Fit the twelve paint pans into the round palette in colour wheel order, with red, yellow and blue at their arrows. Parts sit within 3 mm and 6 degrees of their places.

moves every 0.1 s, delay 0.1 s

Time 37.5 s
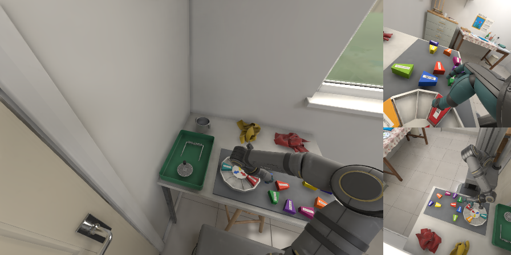C543 R581657334519594527582499443039t513504604i513575605m505537562e586572279

R527495499478485514500
R528496499476485513500
R528497499475485512500
R529499499474484511500
R529502499473483510500
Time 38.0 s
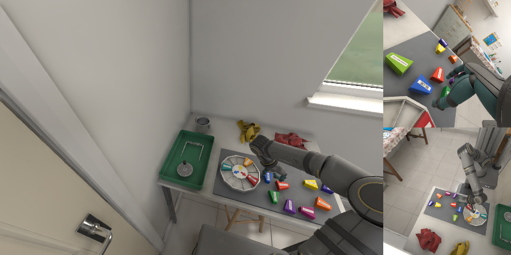C543 R593655333498600493593499463039t513504604i513575605m505537562e590575276

R529503500473483509500
R528504500472484508500
R525504499474485506500
R521504499478487504500
R516503499483490502500e494508515
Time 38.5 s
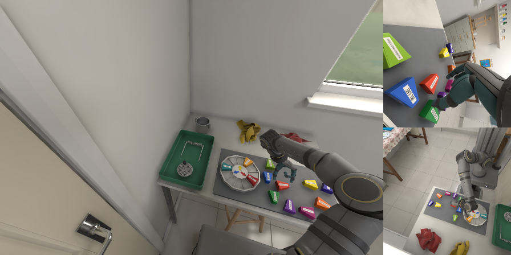C543 R604656331493589454599500485039t513504604i513575605m505537562e591582283

R511502500489493501500e494504511
R506501500494496500500
R503501500497498500500
hold
hold
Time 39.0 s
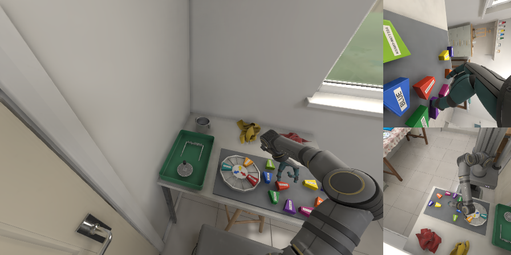C543 R607657331495583444600500492039t513504604i513575605m505537562e590584286

hold
R500508499
R500516499500499500500t500502500i500498500
R501521499t500504500i500496500m500500499
R501521500t500502500i500498500m499500500
R500518500t500502500i500498500
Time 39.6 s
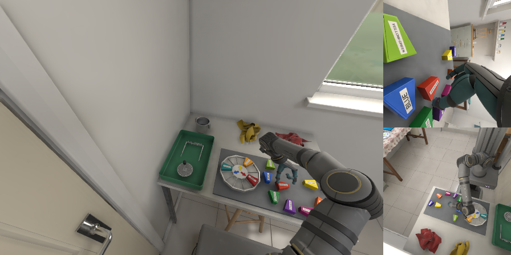C543 R607662330496583444600500492036t513506604i513572605m505537562e590587287

R500514500t500506500i500494500m500500499
R500509500t500504500i500495500m501500500
R500505500t500499500i500495500
R500503500t500503500
Rt501510499i501491499m500500498
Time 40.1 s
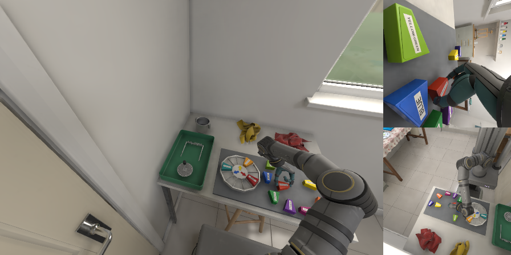C543 R607667330496583444600500492032t512508604i513568605m506537562e591589288

Rt501516498i501486498m500500497
Ri501486498
Rt501517498i501484498m500500497
R501498500
R501492500m500500497
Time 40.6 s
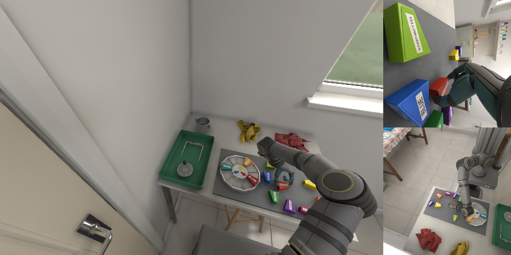C543 R607667330496583444600500493029t512510604i512567605m506537558e591589288

R500483500
R500475500500499500500
R499471500500497500500m500500498
R497476501500492500500
R493484502500485500500
